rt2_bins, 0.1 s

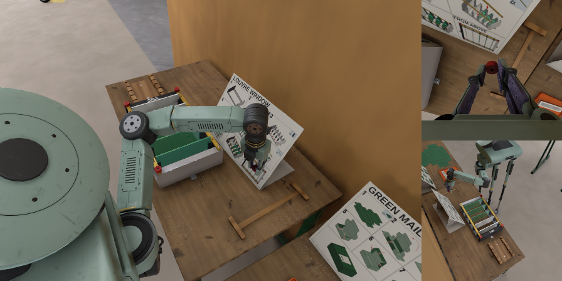R 686 116 155, 16 2 -99, 43 -90 5, 24. Base. Camera 283 -302 871, 32 61 -72, 88 -47 0

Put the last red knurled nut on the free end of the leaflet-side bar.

0 124 143 129 116 129 169 253 128 128 128
